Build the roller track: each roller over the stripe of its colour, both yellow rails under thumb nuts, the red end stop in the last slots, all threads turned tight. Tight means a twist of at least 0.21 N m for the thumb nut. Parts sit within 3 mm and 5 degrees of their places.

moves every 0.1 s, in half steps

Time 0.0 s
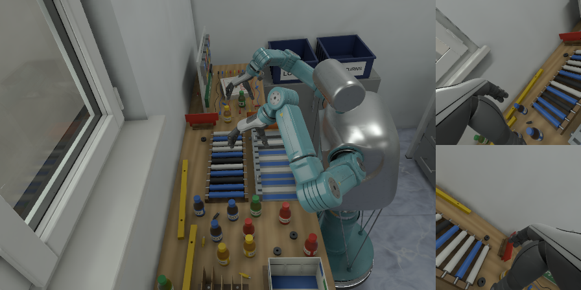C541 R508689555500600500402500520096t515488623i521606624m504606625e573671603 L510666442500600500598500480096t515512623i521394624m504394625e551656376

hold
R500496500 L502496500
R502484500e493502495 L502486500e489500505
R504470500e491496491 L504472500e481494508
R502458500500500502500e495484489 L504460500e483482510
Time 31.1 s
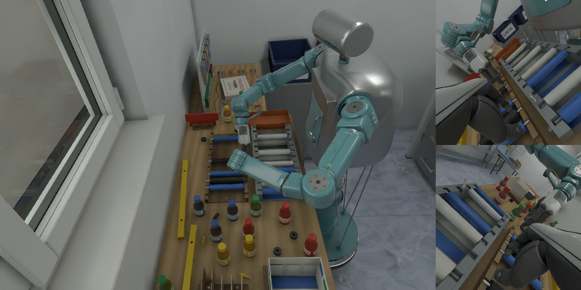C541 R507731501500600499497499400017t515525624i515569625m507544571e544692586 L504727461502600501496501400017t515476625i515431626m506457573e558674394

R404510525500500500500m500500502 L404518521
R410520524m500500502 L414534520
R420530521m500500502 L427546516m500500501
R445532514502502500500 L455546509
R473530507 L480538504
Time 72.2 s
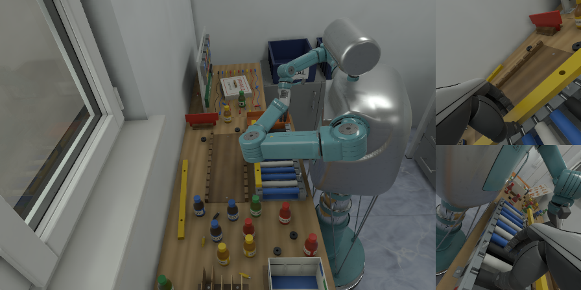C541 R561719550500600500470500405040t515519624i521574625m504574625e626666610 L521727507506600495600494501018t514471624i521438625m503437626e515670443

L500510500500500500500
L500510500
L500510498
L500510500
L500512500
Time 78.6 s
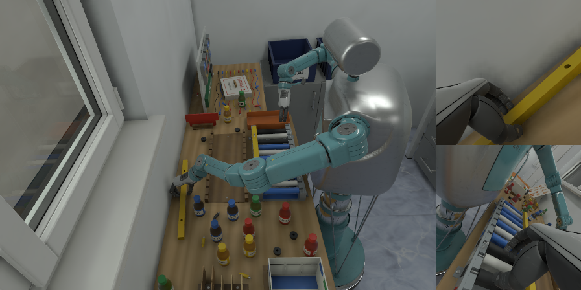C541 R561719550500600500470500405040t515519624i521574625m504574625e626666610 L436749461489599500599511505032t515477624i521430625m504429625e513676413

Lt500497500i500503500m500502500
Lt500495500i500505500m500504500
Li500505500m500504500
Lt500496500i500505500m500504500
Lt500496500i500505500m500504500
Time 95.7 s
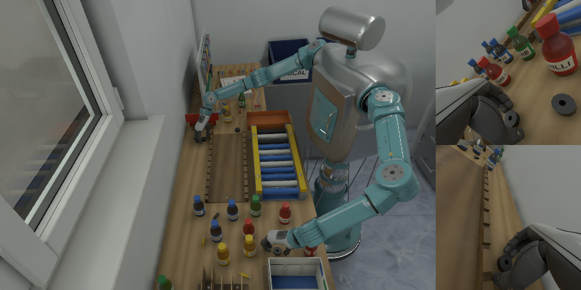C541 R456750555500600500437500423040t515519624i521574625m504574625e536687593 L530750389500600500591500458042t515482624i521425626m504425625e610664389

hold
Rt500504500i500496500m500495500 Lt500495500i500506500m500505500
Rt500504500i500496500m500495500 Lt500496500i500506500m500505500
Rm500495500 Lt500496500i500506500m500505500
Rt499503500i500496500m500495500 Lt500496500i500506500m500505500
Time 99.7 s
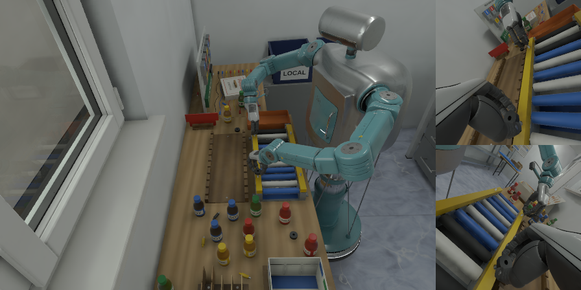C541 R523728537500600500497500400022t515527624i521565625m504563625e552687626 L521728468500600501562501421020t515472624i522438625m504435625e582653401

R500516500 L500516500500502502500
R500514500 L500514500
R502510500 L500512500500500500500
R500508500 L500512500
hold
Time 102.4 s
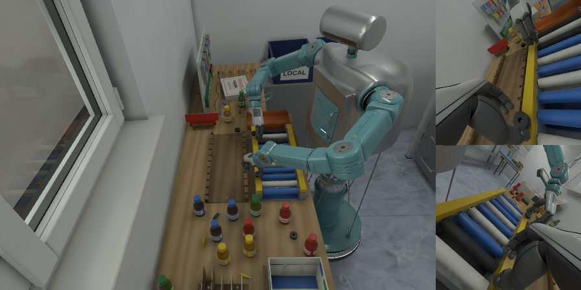C541 R529731533499600499497499400036t514520625i521571625m504571625e552690623 L514731467500600500562500421040t518484625i521429625m504429625e577656405

R522502568 L520498431t489488498e552498460
R488500554t501502500 L552498476t496495499e541488469
R453498509t499500500 L552496532t499499500
R420500503 L558504548t502501501
R417502513 L565504543i503510499
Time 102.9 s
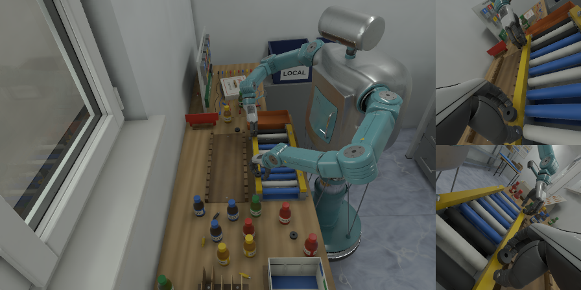C541 R522731541501600499498499400038t516523625i522577626m505575626e554687628 L523731466499600500562501421040t514477624i521423626m503423626e584654400

R453502477m499495498 L522504550i501509499
R496500430i499491499m500499499 L460504555i500502500m501510498
R524502445i500498500 L440504519i500499500m500503499
R543502491 L455502475e491498507
R558500499 L458498465i500499500m500499500e494500505
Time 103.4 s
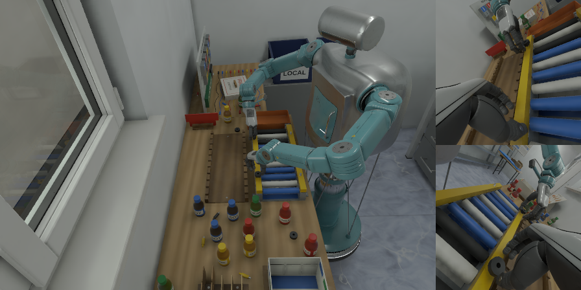C541 R522731534499600500497500400037t508519624i521571625m504571625e551689622 L519732471501600500561499421036t525481625i521429625m504430625e578655405

R563500491 L450498465
R549500523t509507500 L478498444t488493498
R524500568t504507499 L522498431t490487498
R488498554t500502500 L551498474t497495499
R451500510t499500500 L552498532t501500500
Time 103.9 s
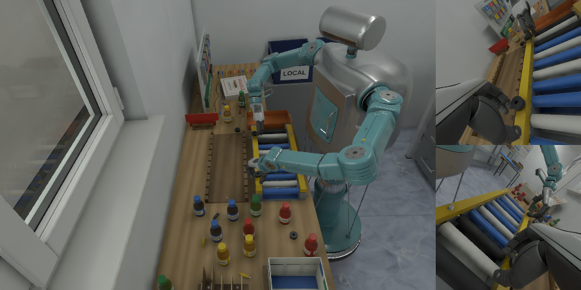C541 R530731542500600499497499400033t516523624i521571625m505573625e557686631 L519731461499600500562500421033t513476624i520427625m504429625e584656400

R420500501m499499500 L560504550e506484495
R417502515m498494500 L565504545i502510499e509486493
R453502479m499495500 L522504550i501509499m501507499e474498519
R494502430i499492499m500499500e463516444 L460502555i500502500m501510499
R524502445i500498500 L442504519i500499500m500503499
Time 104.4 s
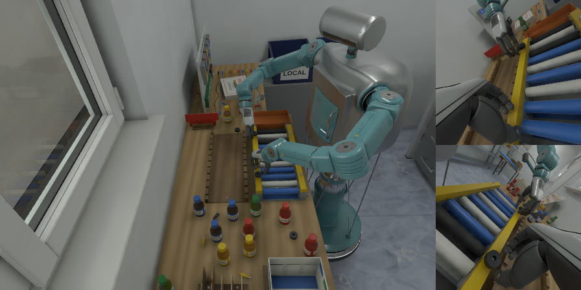C541 R517732533500600499497500400033t516522625i521571625m504571626e550689621 L522732474500600500561500421033t515478624i521430625m504430625e579654403

R543500491 L455502475
R560500499 L458498465m500499500
R563500489 L450500465
R547500523t508508500 L475500442t490495500
R522502570 L520498431t489488499
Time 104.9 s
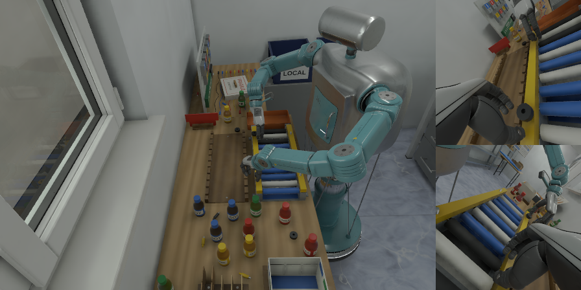C541 R529732537500600500497500400034t516522625i521571626m504571625e554688626 L514732463501600500562500421036t516480624i521429625m504429625e579656404

R488500554t501502500 L551498474t496495500
R451498510t499500500 L552498530t499499500e509484493
R420500503 L560504550t502501500
R417500513m499493499 L565504545i502510499
R455502477m499495499 L522504550i501509499
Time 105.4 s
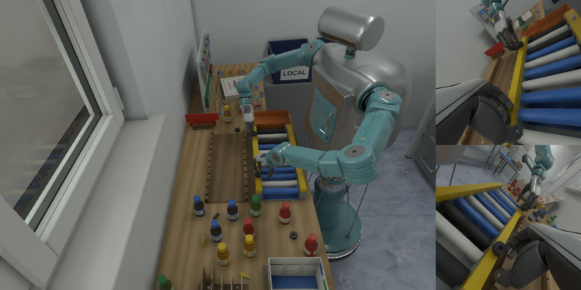C541 R516732542500600499497499400035t515523625i522575626m504571626e553686627 L528732469500600500562500421036t515478624i521429625m504424626e585654399

R496502430i499491499m500499500 L460502555i500502500m501510498
R522502445i500498500 L440502519i500499500m500503499
R541502491m500501500 L455504475
R558500499i500501500 L458498465m500499500
R563500489t506501500 L450498463
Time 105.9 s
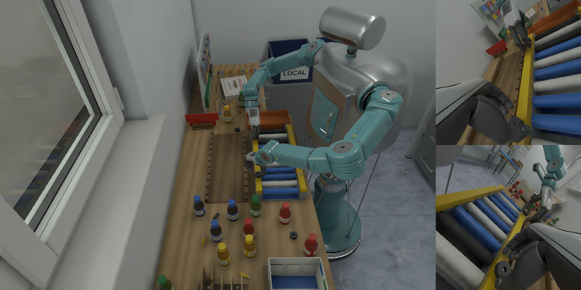C541 R526732534499600500497500400041t510515625i521571626m504571625e551689623 L517732470501600500562499421043t526487625i521429625m504429625e578656405

R549500523t509507500 L475498442t487494500e520502484
R524500570t505507499 L522500431t489487499e552496460
R488498554t501502500 L551498474t497495499e541490469
R451498510t499500500 L552498530t501499500
R420502501 L558504550t502501500
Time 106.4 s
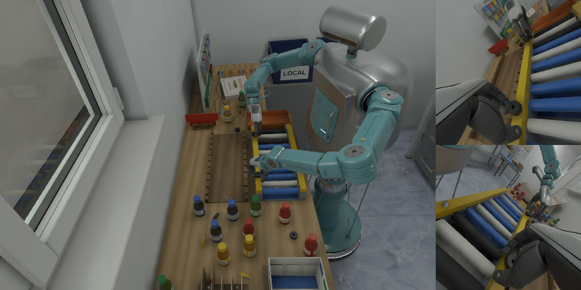C541 R524732540500600499498499400037t516523625i522573626m505577627e556686629 L522731464499600500562501421038t514477624i520421626m504427625e584655400

R417502513m499493499 L568504547i503510499
R455502477m500495499 L524504552t501501500i501509499
R494500430i499491499m500499500 L460502555i500502500m500510498
R522502445i500498500 L440504519m500503500
R543502491m500501500 L455502473i500498500m500500501
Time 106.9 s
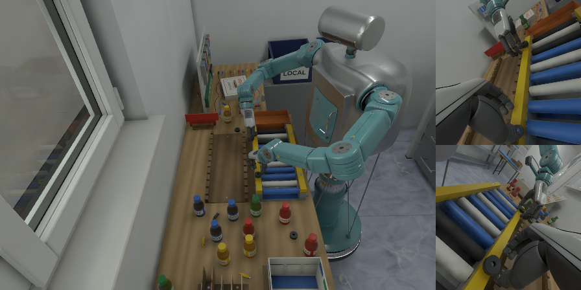C541 R519732533500600500497500400034t512522624i521571626m504571626e550689620 L520732473501600500561499421033t521478624i521430625m504430625e578655405

R560500499i500501500e514498521 L458498465i500499500e496500504
R563500489 L450498465m500499500
R547500523t509508500 L476498444t490494500
R522502570t504507499 L520498431t490488499
R488498554t501502500 L551498474t496495499
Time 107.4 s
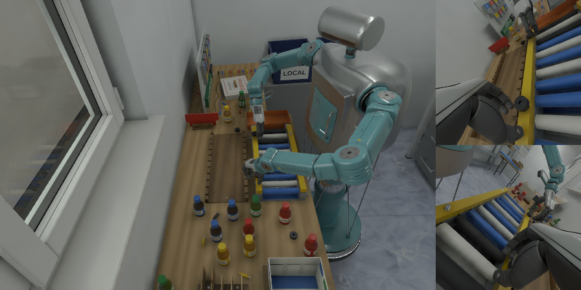C541 R530732540500600500497500400034t517523625i521571626m504572625e556686630 L516732461500600500561500421035t515478625i521429625m504429625e582657401

R451498510t499500500 L554498530t499499500
R420500501 L560504550t502501500e506484495
R416500522t499499500m498493498 L571504540i502510499e513484490
R450500524i499493499m499495499 L559502520i501509499m501507499e515494490
R485500510i499491499m500499500 L527500505i500502500m501511498
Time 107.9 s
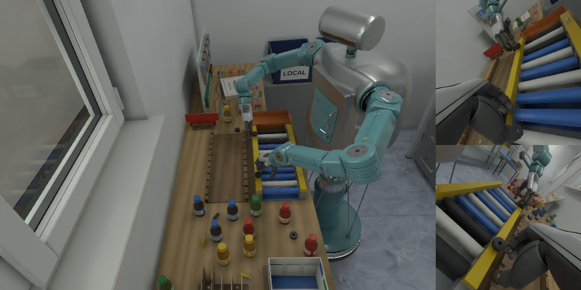C541 R516732544500600499497499400034t516522624i521572626m504571625e553685627 L531732468500600500561500421034t515478624i521430625m504427626e586654398

Ri500497499 Li500499500
Ri500500499 Lm500500499
Ri500501500 Lm500499500
hold
R502500500
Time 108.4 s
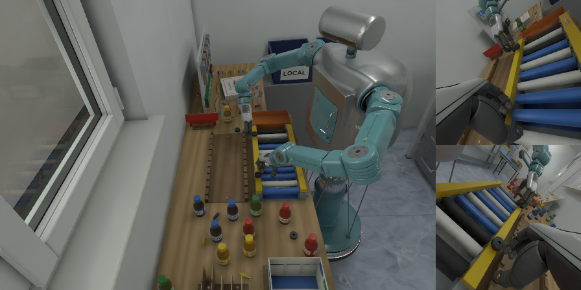C541 R515732544500600499497499400034t516522625i521571625m504571625e553685627 L531732468500600500561500421034t515478624i521429625m504429625e586654398

L500500500
hold
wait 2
R505500453 L463502530
R512502414 L431502552
R528502443 L436504521
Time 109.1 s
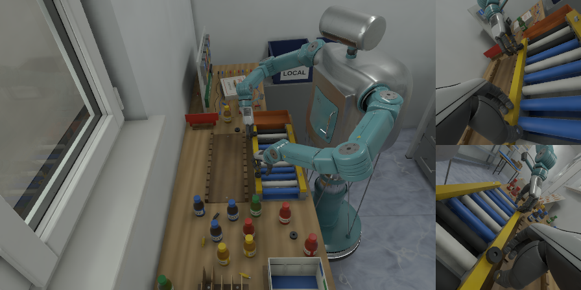C541 R517732537500600499497499400034t516522625i521571625m504571625e550688621 L526732472500600500561500421034t515478624i521429625m504429625e579655403

R546500495 L457502475
R561500501 L460498462
R561502489t507503500 L450498465t491499500
R547500523t508508500 L475498442
R524500570 L520498429t489488499e552498460
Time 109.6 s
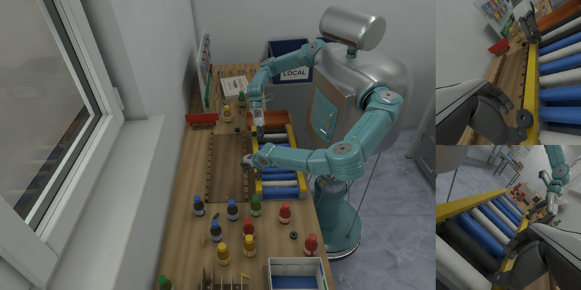C541 R529732533499600500497500400036t515520625i521571625m504571625e554689626 L514732468500600500562500421041t519485625i521429625m504429625e579657404

R488498556t500501500 L551500474t497495499e543488467
R451498512 L552498532t501499500
R422500503 L560504550i501502500
R415500514t499500500 L565502541i501510499
R451502477m499494499 L522504550i501509499
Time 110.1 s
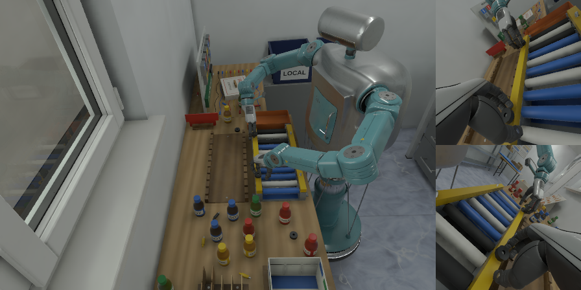C541 R518732542500600499497499400038t516522625i522578626m504572626e553686627 L527732468499600500562500421039t515478624i521427625m503420627e585654399

R494502430i499491499m500498500e463516444 L462504557i500502500m501511498
R524502447i500497500m500500499 L442502519m500503499
R543502493i500499500m500501500 L457502475
R560500499i500501500 L458498465i500499500m500499500
R563500489 L450498465
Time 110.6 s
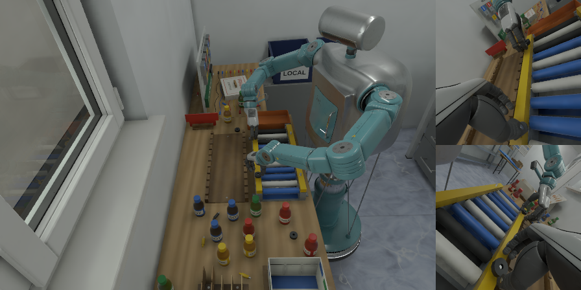C541 R522732535499600500497500400036t507520624i521570625m504571625e551688623 L519732472501600500561499421033t525478625i521430625m504430625e578656405

R553500522t514506500 L477498438t488499500e520502484
R527498563t509509499 L513496418t481496500e554496458
R484502538t502502500 L529500475t481493498e530494477
R452504487t499500500 L527502545t495498499e491492507
R453502475t498499500 L514502551t499500500e478492517
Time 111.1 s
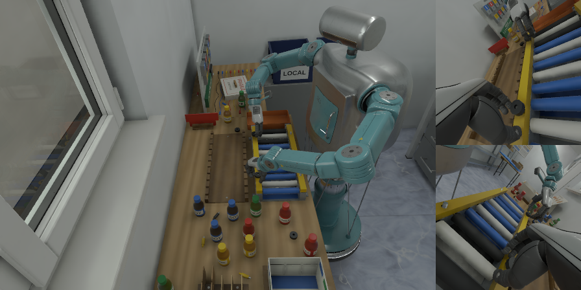C541 R526732539500600499497499400034t517523624i521571625m504573626e554686628 L519732465500600500562500421034t512477624i520427625m504429625e582655401

R479500488 L509504523t503501501
hold
hold
Rt500502500i500498500m500497500 Lt500497500i500502500m500502500
Rt500508500i500492500m500491500 Lt500492500i500508500m500508500
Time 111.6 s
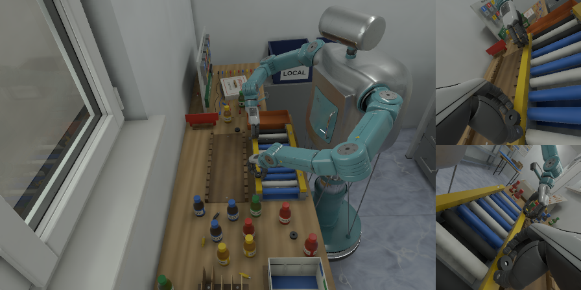C541 R524732537500600500497500400034t516522624i521571625m504572626e553687626 L520732468500600500561500421034t515478624i521429625m504429625e581655402

Rt500503500i500497500m500497500 Lt500497500i500504500m500502500
Rt500509499i500495499m500497499 Lt501491498i500504499m500501499
Rt501520494i500489496m500494497 Lt502481494i500510497m500503498
Rt503531488i499482493m500490495 Lt503470488i499518493m500508497
R500500498500504500500t503530488i499483494m501490496 L498498502500502500500t503470488i499519493m500508497
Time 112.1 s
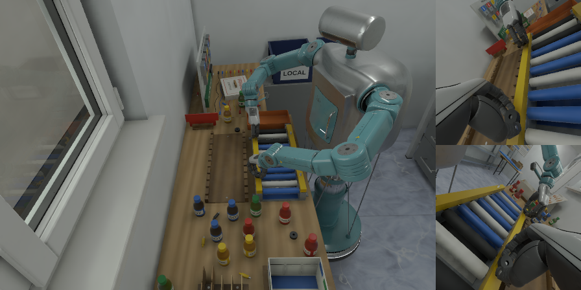C541 R524733538500600500497500400020t515529624i521563624m504566625e553687626 L520733468500600500561500421021t515471624i521435625m504434624e581655402

R498500498500518500500t503530488i499483494m501489496 L498498502500518500500t503470488i499520493m501509497
R498498498500534500500 L496498502500534500500
R496498498500542500500m500488496 L498498502502542500500i499519493
R496500498498544500500t506531487 L498498502502542500500
R494500499498544502500 L498498504500544500500
